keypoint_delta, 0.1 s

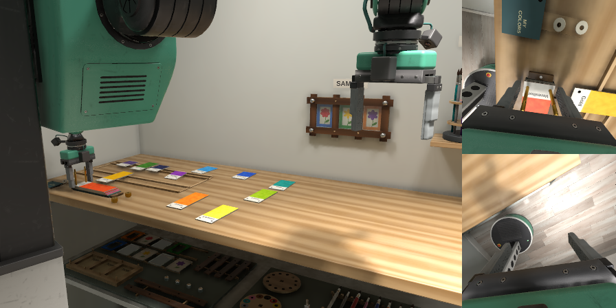R 260 103 642, 0 100 0, 66 0 -75, 110. L -543 397 1351, 2 100 0, 51 -1 86, 68. Base. Camera 424, 0 22 98, 100 1 0

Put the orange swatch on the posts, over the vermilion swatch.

R500500500500500500500500500 L500478500 B500500500
